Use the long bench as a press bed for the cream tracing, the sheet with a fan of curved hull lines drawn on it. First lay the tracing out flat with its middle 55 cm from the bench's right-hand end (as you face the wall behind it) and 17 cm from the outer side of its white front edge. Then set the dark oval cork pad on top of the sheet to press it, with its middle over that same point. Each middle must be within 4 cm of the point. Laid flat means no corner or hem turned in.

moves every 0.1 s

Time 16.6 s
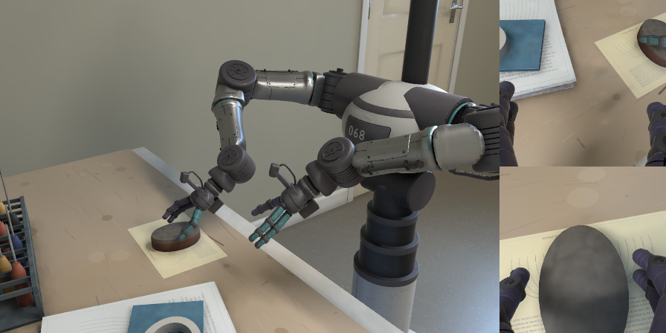C524 R461619448429562467458500591072t500456596i508540597m492541597e490565511 L501600415422562496499505600083t500550596i508451597m492451597e581555392

R519469509i500509500m500509500
R525466512
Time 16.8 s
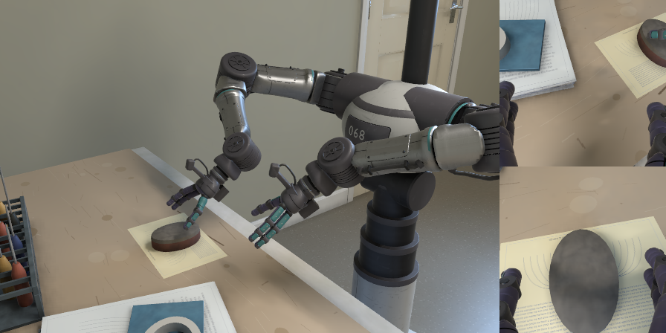C524 R465613450429562467457500591083t500451596i508547597m492548597e491560513 L501600415422562496499505600083t500550596i508451597m492451597e581555392

R529467514i500502500
R530470514
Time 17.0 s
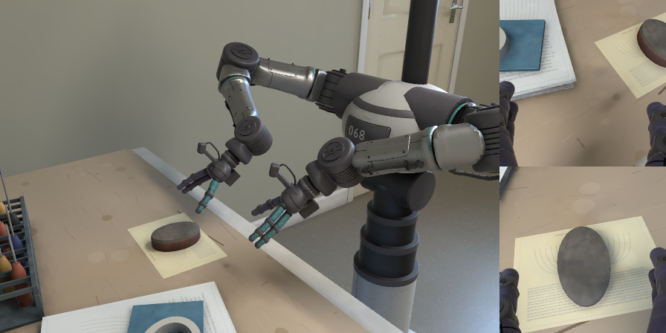C524 R469607452429562467457500591083t500450596i508549597m492550597e492555517 L501600415422562496499505600083t500550596i508451597m492451597e581555392

R527475512e504487511
R521481510
